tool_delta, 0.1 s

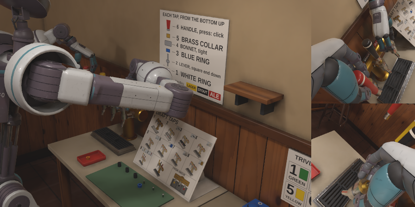R -171 695 1721, 5 100 -3, -80 6 60, 38, tips 23 28 153, 34 87 154, 9 87 154. L -379 543 1849, 0 100 0, -100 0 -4, 19, tips 21 -37 153, 33 -78 154, 9 -76 154. Camera 947, 0 37 93, 100 0 0

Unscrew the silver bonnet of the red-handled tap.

R498499498500499503501t499500500i500500500m500499500 L500501499500500500485t502472490i498515495m499513494
